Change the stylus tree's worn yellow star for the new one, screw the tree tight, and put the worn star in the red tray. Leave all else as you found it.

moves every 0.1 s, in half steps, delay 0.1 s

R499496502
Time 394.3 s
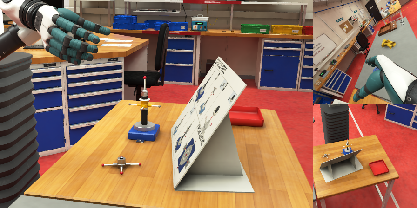C515 R474513423595530498495509401096t515488623i521606624m504606625r487607622l472604602e367546459

B499504502
B497515508
B494529516
B491541523
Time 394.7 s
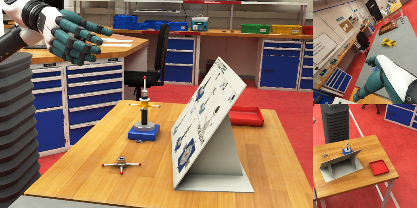C515 R477514433595530501498509400096t515488623i521606624m504606625r487607622l472604602e369547466

B489549527
B489551529
B489548527
B491541523
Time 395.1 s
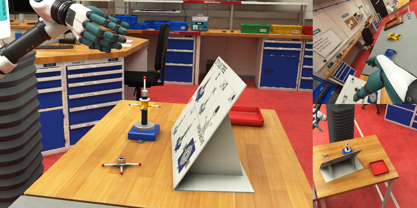C515 R484512465595530508505508400096t515488623i521606624m504606625r487607622l472604602e374546488

B494528516
B497514508
hold
hold
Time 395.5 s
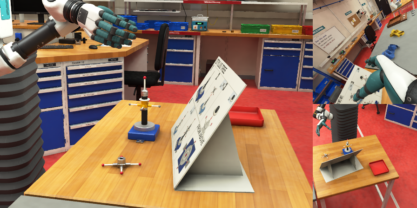C515 R485513476595530510508509401096t515488623i521606624m504606625r487607622l472604602e374546496

hold
hold
hold
hold
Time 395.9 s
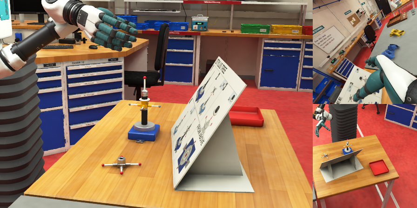C515 R486513475595530510508509401096t515488623i521606624m504606625r487607622l472604602e375546497

hold
hold
R502510524498500515500
R505522552497500530500
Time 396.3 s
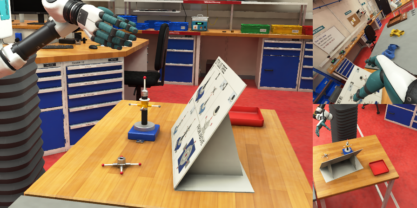C515 R486515477593535510508509401096t515488623i521606624m504606625r487607622l472604602e376547498

R508534582495500545500
R511540594495500553500
R512546600494500559500
R512548600494500561500
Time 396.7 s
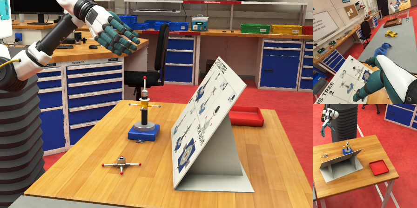C515 R487524494575565508505507400096t515488623i521606624m504606625r487607622l472604602e394551522

R510550600493500562500
R510550600493500562500
R512550600493500562500
R512550600494500561500
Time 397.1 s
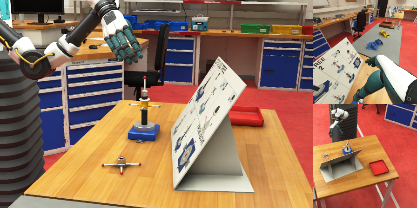C515 R489536513543590505502504400096t515488623i521606624m504606625r487607622l472604602e407545547

R512550600494500559500
R511550596494500557500
R511544586494500551500
R509538570496500542500
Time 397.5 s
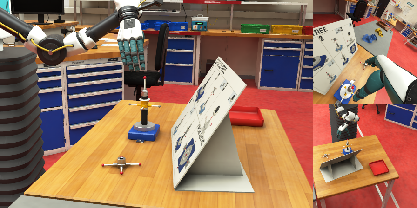C515 R490546530508600501501501400096t515488623i521606624m504606625r487607622l472604602e414535561

R505522544498500525500
R501508520499500511500
hold
hold
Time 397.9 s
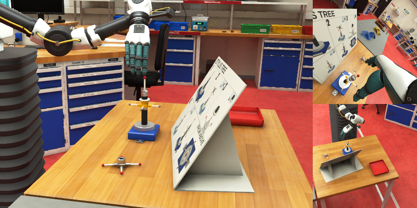C515 R490548534500600500501500400096t515488623i521606624m504606625r487607622l472604602e416530564

hold
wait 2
R495494505
hold
hold
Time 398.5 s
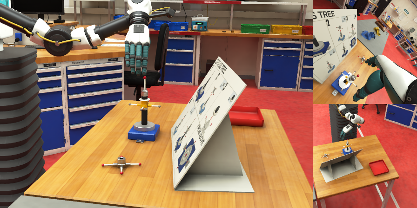C515 R490548534500600500501500400096t515488623i521606624m504606625r487607622l472604602e416530564

hold
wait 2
Ri501500500m501500500r500484501l500495502
Ri502500500r500456492l502471507
Ri502500500m502500500r502438465l506442491
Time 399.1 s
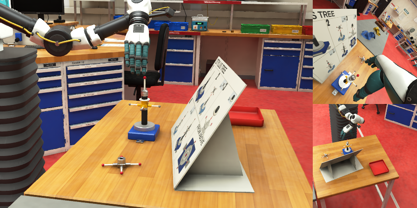C515 R490548534500600500501500400096t515488623i522605624m505606625r487574619l473585608e416530564

Rr503453448l507442463
Rr502479458l505467455
Rl501493467
Rl500500489
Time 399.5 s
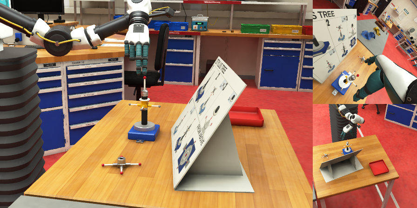C515 R490548534500600500501500400096t515488623i523606624m506606625r490540570l479538565e416530564

Rt500503501i501496501m500496500r500500496l500501495
R500508500500504500500t500512501i501485501m500488500
R502522500500510500500m500488500
R504536499500516500500t500512500i500489500m500488500
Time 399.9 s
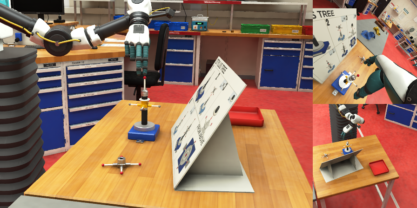C515 R490550534500600500498500400082t515498625i524592626m506596625r490540567l478539560e416530564

R504542499500520500500t500511500i500489500m500488500
R503544497500522500500t500513500i500488500m500488500
R502542500500526498500t500513500i500489500m500488500
R502540501500526498500t500511500i500488500m500488500
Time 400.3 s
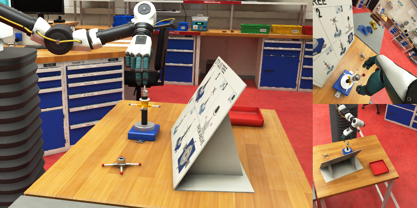C515 R492560533500600500481500402050t515514624i524578626m506580625r490540567l478539560e418528563

R500540502500528500500t500510500i500490500m500488500
R499534502500526500500t500509500i500494500m500495500
R499530502500524500500t500503500i500497500m500495500
R499518502500516500500t500503500
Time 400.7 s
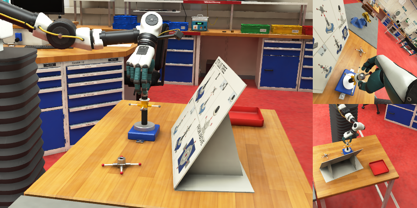C515 R492566533500600500467500406033t515522624i524570626m506572625r490540567l478539560e420522562

Ri499497499m500498499r500500499
R497498503t501515497i499492498m500493498r500500498l501500498
Rt500503500i500499500m500498500r500500499l501500500
R497496503t500499501i500503501m500501501
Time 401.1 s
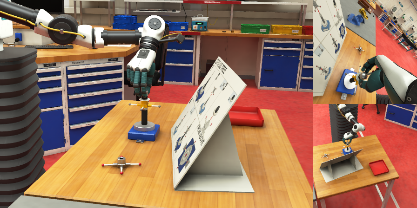C515 R492568533500600500463500407020t516530623i523564624m506566624r490540565l479539559e421520562

Rt499494501
Ri500502500
Rt500499500
hold
hold
